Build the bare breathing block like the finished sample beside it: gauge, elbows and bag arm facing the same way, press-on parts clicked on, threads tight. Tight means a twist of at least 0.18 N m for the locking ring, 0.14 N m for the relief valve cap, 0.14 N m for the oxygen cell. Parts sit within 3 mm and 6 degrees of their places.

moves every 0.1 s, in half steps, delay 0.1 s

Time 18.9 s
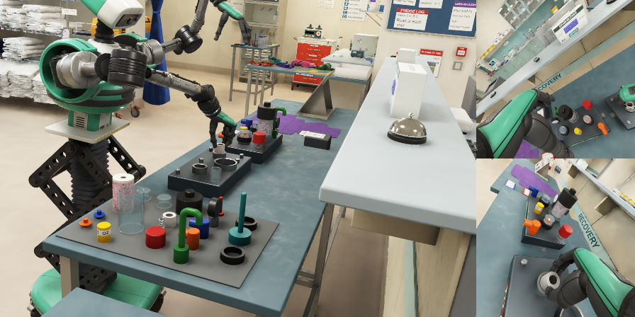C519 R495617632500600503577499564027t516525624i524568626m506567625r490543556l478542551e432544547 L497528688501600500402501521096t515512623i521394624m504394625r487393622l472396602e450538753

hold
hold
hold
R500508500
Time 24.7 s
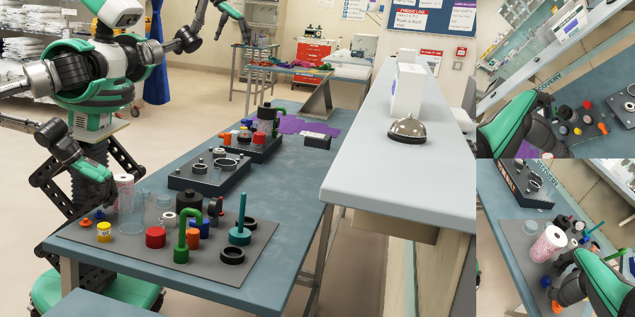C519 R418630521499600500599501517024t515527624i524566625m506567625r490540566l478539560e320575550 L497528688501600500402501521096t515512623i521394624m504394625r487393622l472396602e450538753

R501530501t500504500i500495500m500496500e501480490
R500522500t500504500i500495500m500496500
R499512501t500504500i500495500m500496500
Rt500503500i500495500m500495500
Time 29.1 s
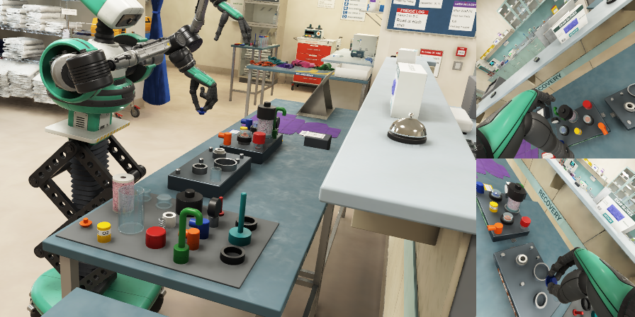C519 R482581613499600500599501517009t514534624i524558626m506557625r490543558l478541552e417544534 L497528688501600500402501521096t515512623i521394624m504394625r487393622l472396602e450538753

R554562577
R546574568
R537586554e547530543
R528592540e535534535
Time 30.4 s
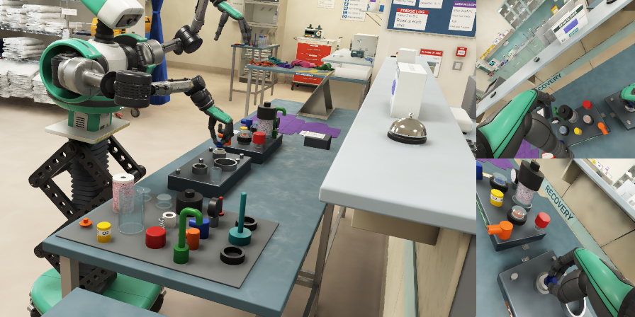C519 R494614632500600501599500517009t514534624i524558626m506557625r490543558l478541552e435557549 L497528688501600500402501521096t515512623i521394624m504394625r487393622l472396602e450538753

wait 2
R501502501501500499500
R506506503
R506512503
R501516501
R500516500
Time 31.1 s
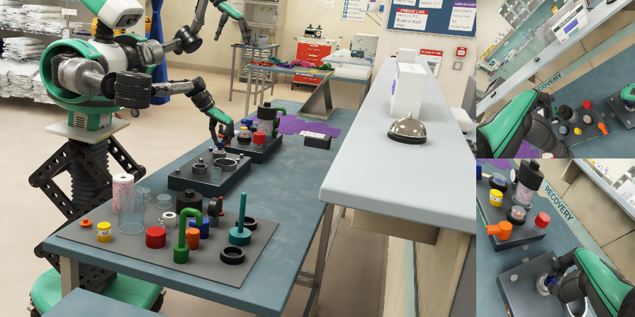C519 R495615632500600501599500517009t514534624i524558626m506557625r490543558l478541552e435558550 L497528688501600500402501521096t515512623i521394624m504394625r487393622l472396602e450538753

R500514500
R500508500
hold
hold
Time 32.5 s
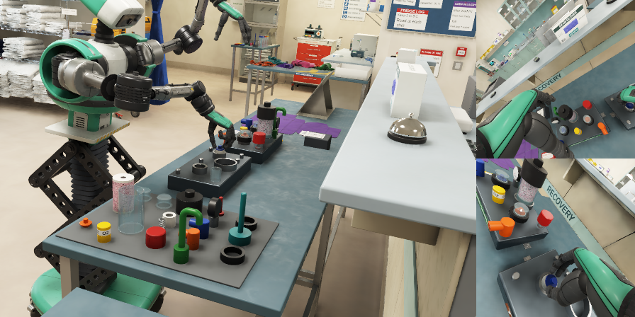C519 R495618632500600501598499519024t515527625i524565625m506568626r490541564l479539560e435559550 L497528688501600500402501521096t515512623i521394624m504394625r487393622l472396602e450538753

R495466493500498500500t500498500i500503500m500501499
R482462475500494500500t500492500i500508500m500505499r500499501e476476470
R466468452500490500500t500487500i500513500m500511500r500499501e454478447
R450476427500488500500t500487500i500513500m500512500e431486431
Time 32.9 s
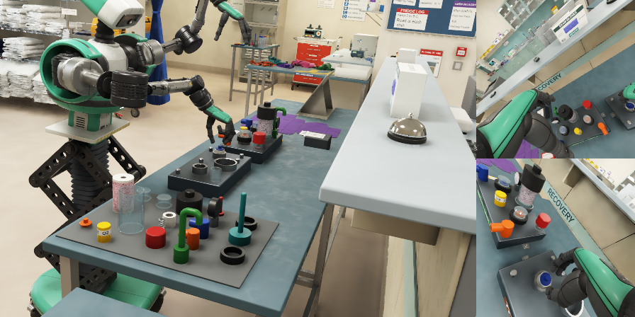C519 R492611627501600501597499523036t515521624i524573625m506573625r490540566l479539560e430555544 L497528688501600500402501521096t515512623i521394624m504394625r487393622l472396602e450538753

R440484412500486500500e409494421
R436490408500484500500e395496425
R434494409499482501500
R439496413499484501500
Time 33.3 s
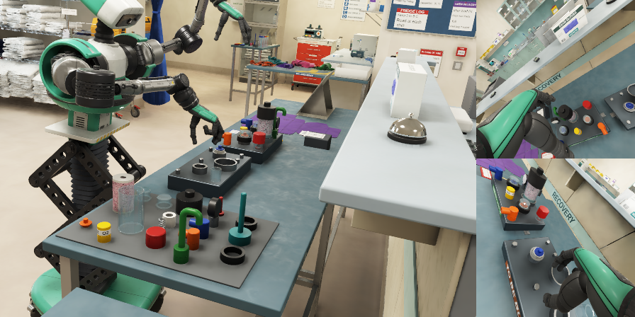C519 R479609609501600501594499533053t515513624i524581625m506581625r490540566l479539560e409554528 L496528688501600500402501521096t515512623i521394624m504394625r487393622l472396602e449537753

R444498419499486501500
R454498432499488501500
R461500445500490503500
R461502442500490503500
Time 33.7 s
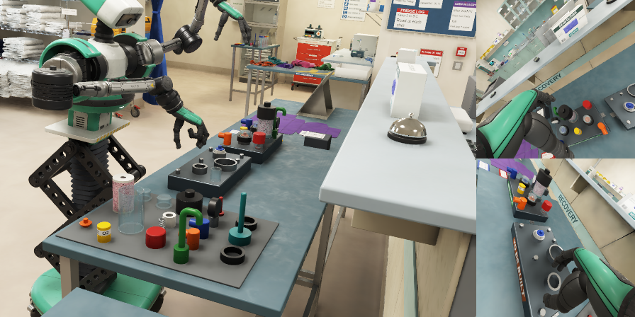C519 R468608594501600500591499542053t515513624i524581625m506581625r490540566l479539560e388556522 L496528688501600500402501521096t515512623i521394624m504394625r487393622l472396602e449537753

R455502434500488500500
R446504420500486500500
R439508413500486500500
R436516408499484501500e382508519
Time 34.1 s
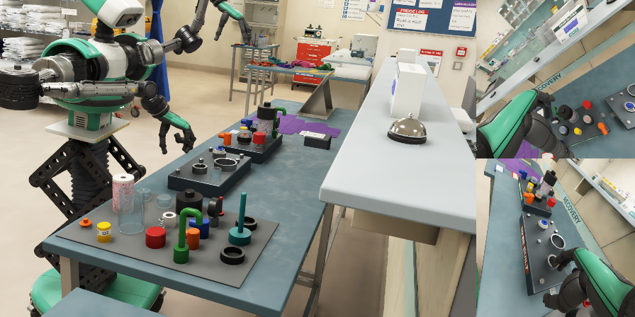C519 R457609578501600501587499550053t515513624i524581625m506581625r490540566l479539560e365557521 L497528688501600500402501521096t515512623i521394624m504394625r487393622l472396602e449537753

R437522409499484501500e392512525
R443534414499484501500
R449544423499484501500
R461556442499486501500
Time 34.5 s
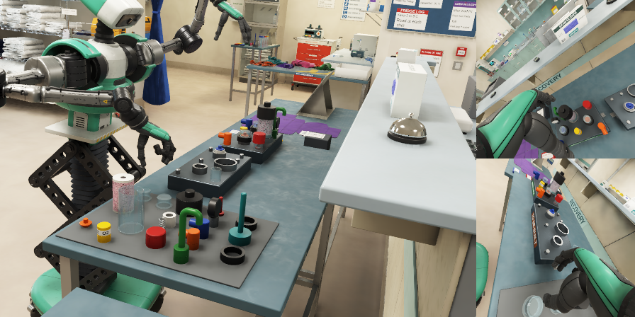C519 R445616561500600500581500559053t515513624i524581625m506581625r490540566l479539560e346558527 L496528688501600500402501521096t515512623i521394624m504394625r487393622l472396602e450538753

R474556463499488501500
R487548482499492501500
R495534493
R500516500499498499500
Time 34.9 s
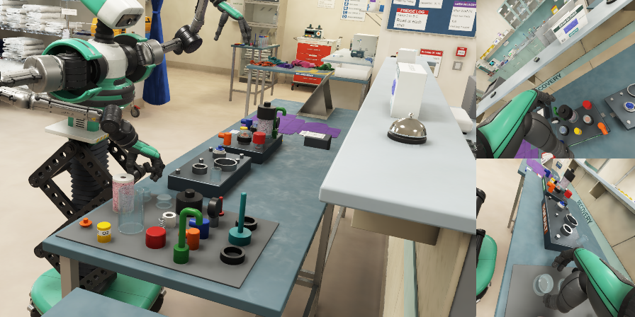C519 R441626555499600500577501564053t515513624i524581625m506581625r490540566l479539560e344558528 L497528688501600500402501521096t515512623i521394624m504394625r487393622l472396602e450538753

hold
hold
hold
hold
hold
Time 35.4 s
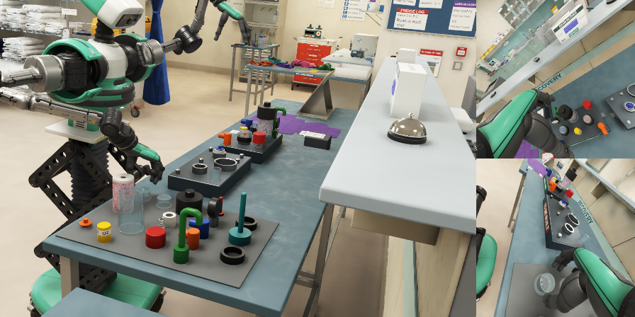C519 R441627556500600499577500564053t515513624i524581625m506581625r490540566l479539560e344558528 L497528688501600500402501521096t515512623i521394624m504394625r487393622l472396602e450538753

R500500500
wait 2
R499518499
R499536499t500504500i500497500m500497500
R500540500t500506500i500495500m500495500
R500530500t500506500i500495500
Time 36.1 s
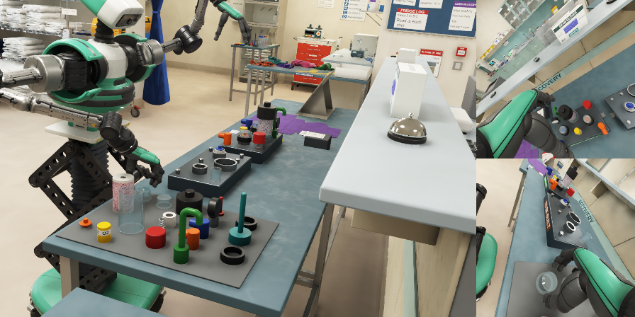C519 R441632556500600499577501564048t515515624i524579625m506579625r490540566l479539560e346558527 L496528688501600500402501521096t515512623i521394624m504394625r487393622l472396602e450538753

R500516500t500505500i500495500m500495500
Rt500504500i500495500m500495500
Rt500504500i500495500m500495500
Rt500504500i500495500m500495500
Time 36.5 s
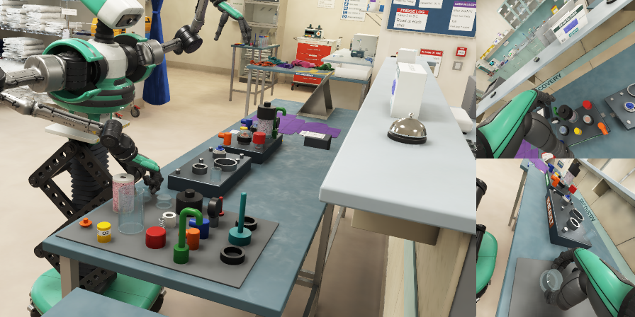C519 R441635555500600499577501564039t515520624i524574625m506574625r490540566l479539560e347558527 L496528688501600500402501521096t515512623i521394624m504394625r487393622l472396602e450538753

Rt500500499i499500500m500499500
Rt500505499i499499500m500499499r500500499l500500499
R500496500t501510498i499497499m500497498r500500497l500500497
R500482500t501512498i500495499m500495498l501500497e494504503
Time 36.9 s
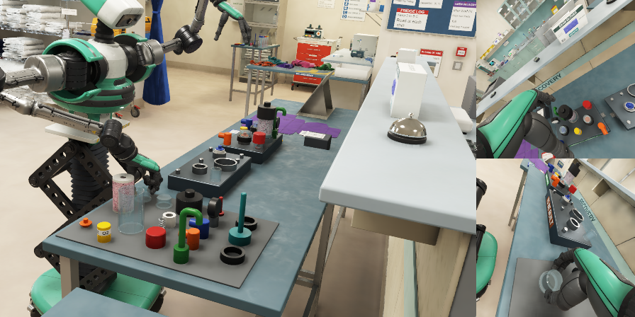C519 R441634555500600499577501564037t515521624i523573625m506573625r490540565l479539559e347558527 L497528688501600500402501521096t515512623i521394624m504394625r487393622l472396602e450538753

R503462503i500494499r500500497e490504505
R509436511m500494499r500500497l501501498e493504505
R516420523l500500498e506504500
R529418546r500500497l500500498
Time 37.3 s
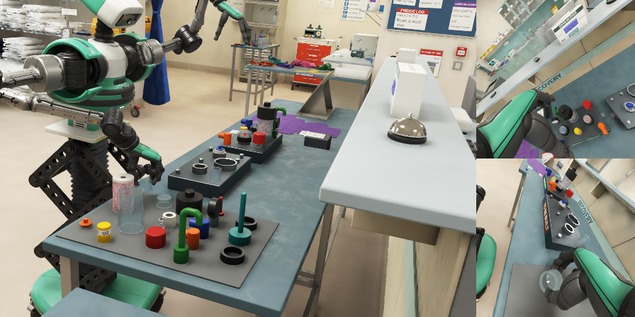C519 R443623558500600499577500564035t515521624i524572625m506572625r490540561l479540556e345558528 L496528688501600500402501521096t515512623i521394624m504394625r487393622l472396602e449538753

R542426563m500495499r500500497l500500498
R554442577
R560456585r500501497l500501498
R563470591
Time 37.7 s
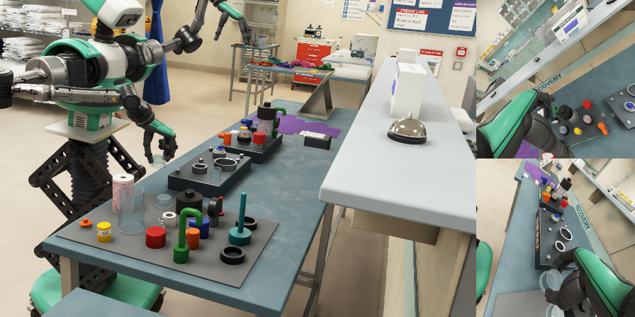C519 R454610573500600499577501564035t515521624i524572625m506572625r491540559l479540553e360557522 L496528688501600500402501521096t515512623i521394624m504394625r487393622l472396602e450538753

R562480590
R554488580r499501499l500501498
R548494569
R539498558e578490507
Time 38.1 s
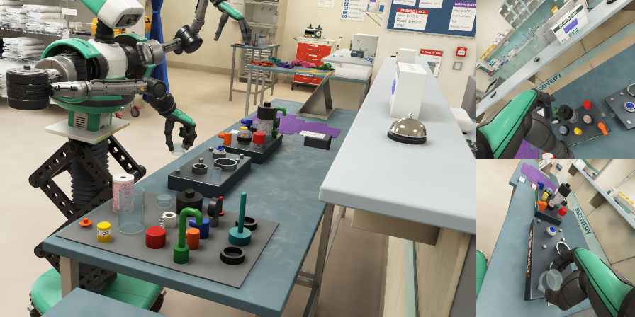C519 R465607590500600499577501564035t515521624i524572625m506572625r490541557l478541551e382556521 L497528688501600500402501521096t515512623i521394624m504394625r487393622l472396602e450538753

R535498551t500511498r500502499
R541498559
R552500576
R560502588e611490540
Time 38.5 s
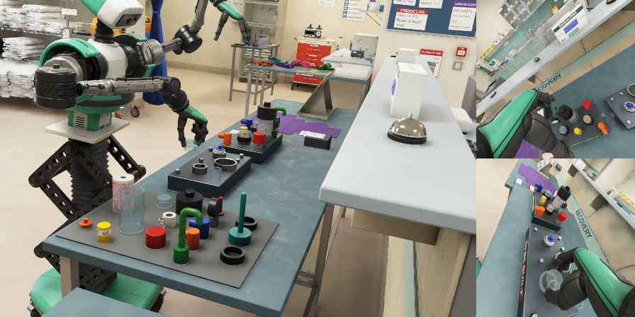C519 R475607603500600500577500564035t515522624i524572625m506572625r490543556l478542551e400554524 L496528688501600500402501521096t515512623i521394624m504394625r487393622l472396602e450538753

R564502592e608490548
R563502591e603490560
R560500588
R551504577
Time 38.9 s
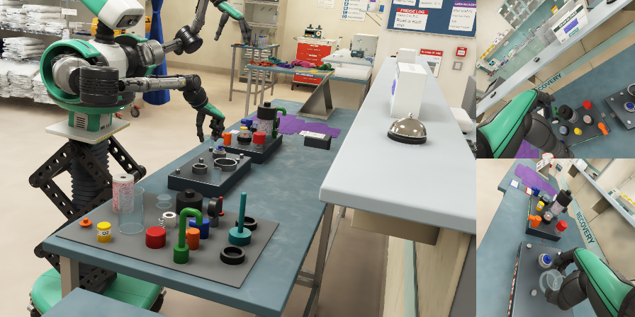C519 R488607622500600499577500564035t515522624i524572625m506572625r490543556l478542551e422552536 L497528688501600500402501521096t515512623i521394624m504394625r487393622l472396602e450537753

R541508562
R530510538
R516512521
R506508508
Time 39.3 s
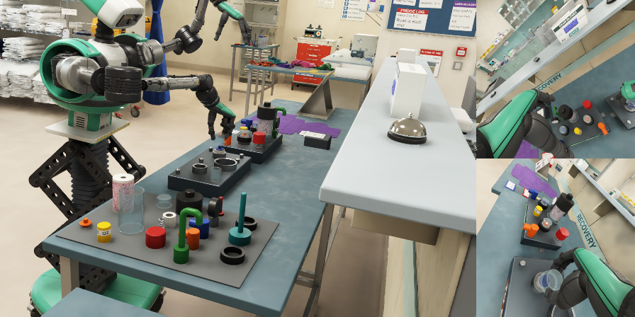C519 R494609631500600500577500564035t515522624i524572625m506572625r490543556l478542551e430553544 L497529688501600500402501521096t515512623i521394624m504394625r487393622l472396602e450538753

hold
hold
hold
hold
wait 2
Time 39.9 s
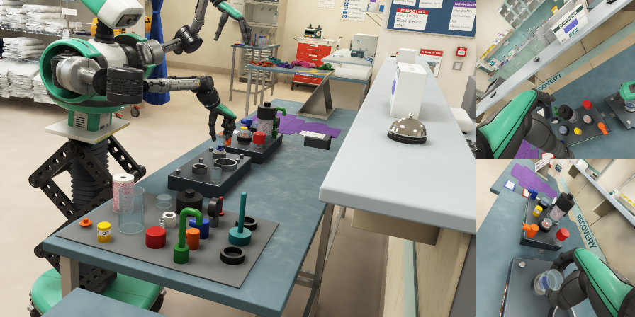C519 R495610632501600500577500564035t515522624i524572625m506572625r490543556l478542551e431554545 L497528688501600500402501521096t515512623i521394624m504394625r487393622l472396602e450538753

R501502499503500500500
R503506500504500498500
R503516500
R500524500
R500526500501500501500
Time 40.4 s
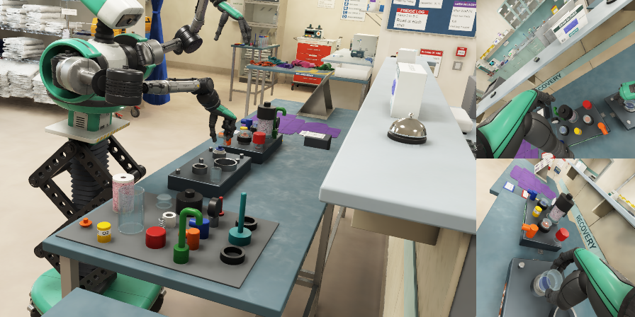C519 R495612632501600501577498564035t515522624i524572625m506572625r490543556l478542551e430556544 L497528688501600500402501521096t515512623i521394624m504394625r487393622l472396602e450538753

R500522500
R500520500
R500518500
R500512500
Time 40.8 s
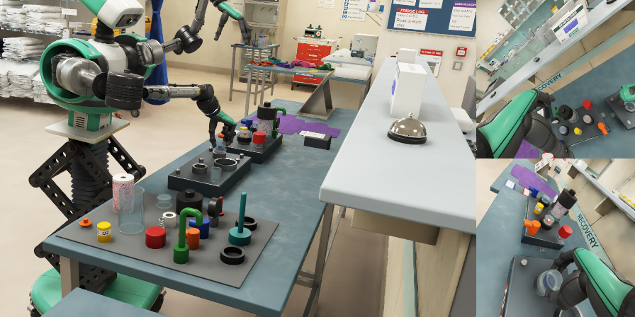C519 R495617632501600502577498564035t515522624i524572625m506572625r490543556l478542551e431558544 L497528688501600500402501521096t515512623i521394624m504394625r487393622l472396602e450538753

hold
hold
Rt501508499i499496499m500496499
R500500500500502500500t500503500i500499500m500499500
Rt500499500i500501500m500501500
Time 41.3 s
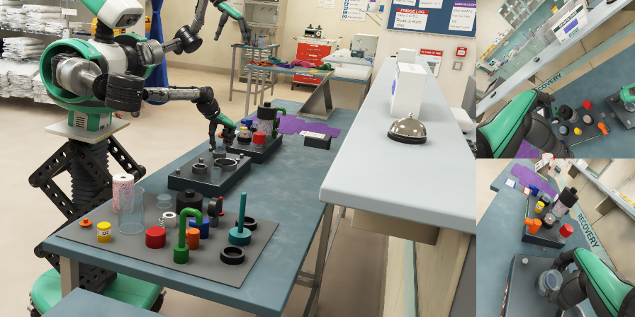C519 R495618632501600502577498564036t515521624i524572625m506572625r490543556l478542551e431558544 L496528688501600500402501521096t515512623i521394624m504394625r487393622l472396602e450538753

Rt500499500
R499500499500502500500t500498500i500502500m500502500
Rt500498500i500503500m500503500
R500498500t500494500i500506500m500506500r500499501l500499501
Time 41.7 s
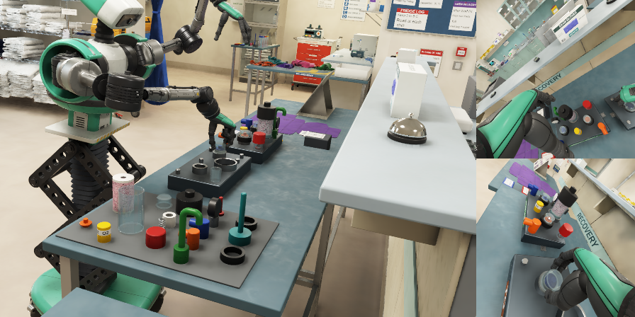C519 R495618632501600502578498563040t515519624i524574625m506575625r490543556l478542551e431558544 L497528688501600500402501521096t515512623i521394624m504394625r487393622l472396602e450538753

R500494500500502500500i500506500m500506500r500499502
R500478500r500498506l501498505e500482500
R500462497t500499500i500501500m500501500r500499504l501499504
R502458483t500494500i500506500m500505500
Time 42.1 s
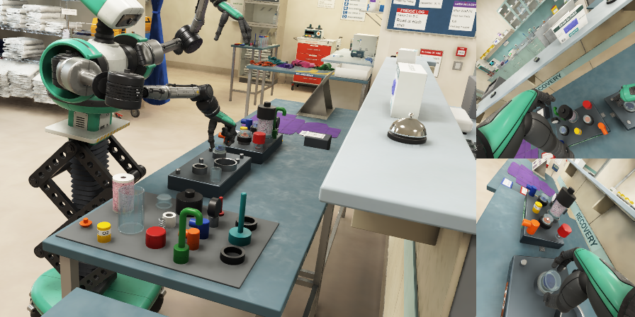C519 R495614632501600502578498562051t515514624i524580625m506580625r490541561l479540555e430555544 L497528688501600500402501521096t515512623i521394624m504394625r487393622l472396602e450537753

R507464463500504500500t500490500i500510500m500510500r500498503l500501503
R516472433500506500500m500509500r500498503l500500503
R519478409500508500500r500499503
R523484393499508501500r500500502
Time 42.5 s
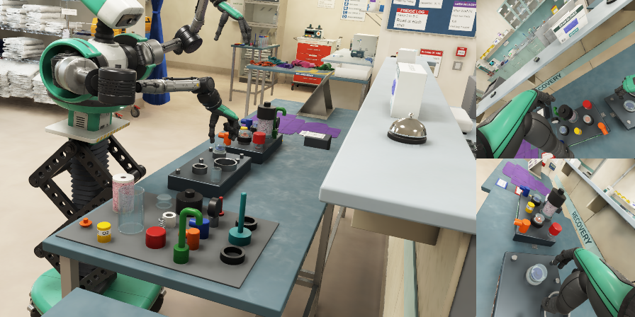C519 R498608619501600502581498559070t514505624i524589625m506589625r490539564l478540558e424554538 L497528688501600500402501521096t515512623i521394624m504394625r487393622l472396602e450538753

R524490389499508501500l500500501e452496464
R525494390499508501500r500501502e459498470
R524494392499508499500e459500473
R523498396500508500500l501499501
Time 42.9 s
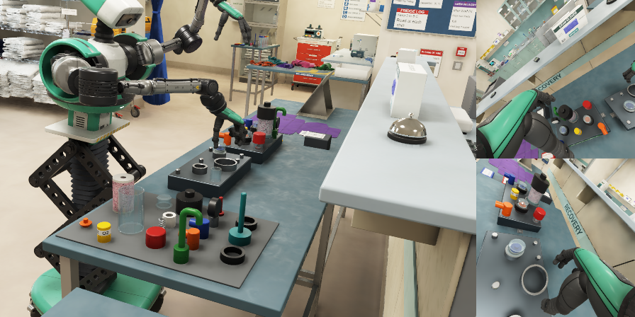C519 R502607596500600501584499554071t515504624i524590625m506590625r490540566l478540559e415554531 L496529688501600500402501521096t515512623i521394624m504394625r487393622l472396602e450538753

R523496404500508500500
R517502420499508501500
R514500432
R516500433500506500500
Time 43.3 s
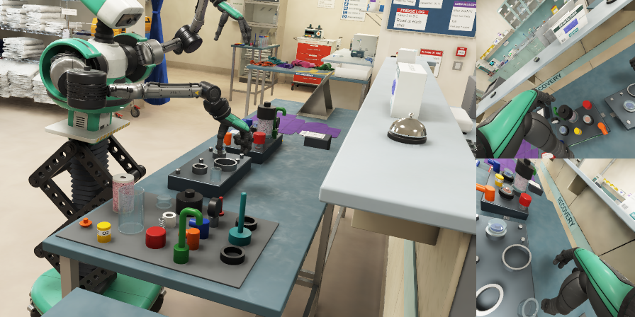C519 R506606578500600501587499550071t515504624i524590625m506590625r490540566l479539560e410555529 L496528688501600500402501521096t515512623i521394624m504394625r487393622l472396602e449538753

R518500424500506500500
R520504407497508500500e493500496
R523508396497508500500e494500497
R524512392500508500500e500504500
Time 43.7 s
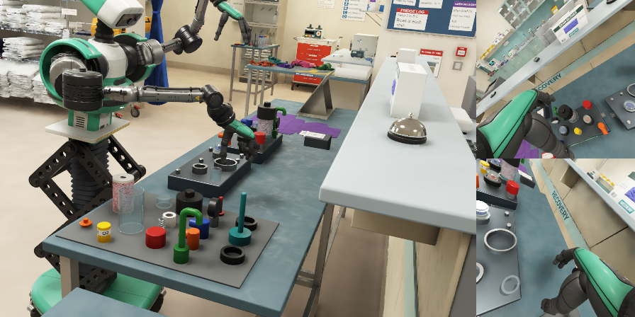C519 R510607560500600500589500546071t515504624i524590625m506590625r490540566l479539560e408556528 L496528688501600500402501521096t515512623i521394624m504394625r487393622l472396602e449538753

R524518392500508500500
R524526394500510500500
R523536399497510500500
R520550407497508500500
